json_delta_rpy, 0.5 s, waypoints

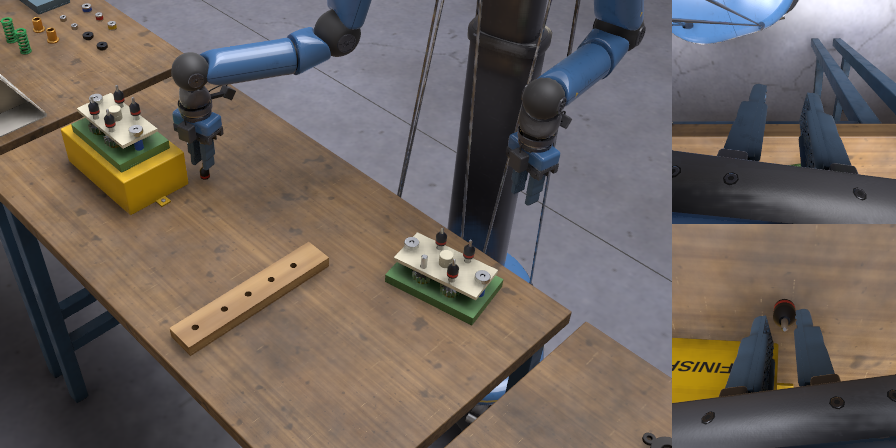R 434 -443 48, 0 0 -100, 0 100 0, 22. L 215 202 97, 0 0 -100, 43 90 0, 30. Base. Camera 1505 579 1215, -62 -39 -68, -54 84 0

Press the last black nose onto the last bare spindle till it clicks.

{"right": {"position": {"x": -0.4, "y": 0.5, "z": -8.9}, "rotation": {"roll": 0.0, "pitch": -0.1, "yaw": 0.0}, "grip": 0.00}, "left": {"position": {"x": -0.1, "y": 0.3, "z": -0.1}}, "base": {"forward": 0.2, "left": 0.1, "turn_left": 0.0}}
